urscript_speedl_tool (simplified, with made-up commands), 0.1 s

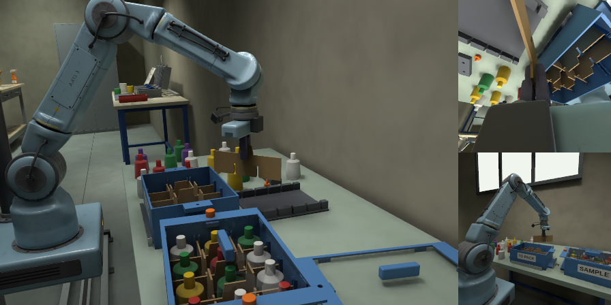R 29 241 914, -1 100 0, -49 0 -87, 2. Base. Camera 401, -1 25 97, 100 4 0

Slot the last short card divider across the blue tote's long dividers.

speedl(in_tool([-0.161, 0.185, -0.012, -0.02, 0.00, -1.26]), a=5)
rq_move(255)
set_base([0.000, 0.000, 0.00])
